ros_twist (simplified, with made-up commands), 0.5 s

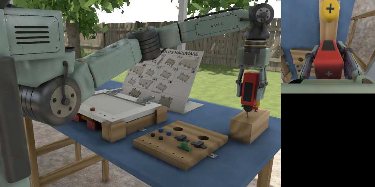R 816 -213 157, 0 0 -100, 6 -100 0, 53. Base. Camera 11 -501 360, 69 68 -26, 70 -71 0

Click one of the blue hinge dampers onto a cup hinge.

twist: {linear: {x: 0.000, y: 0.000, z: 0.048}, angular: {x: 0.00, y: 0.00, z: 0.00}}
gripper: {position: 0.060}
cmd_vel: {linear: {x: 0.000, y: 0.000}, angular: {z: 0.000}}
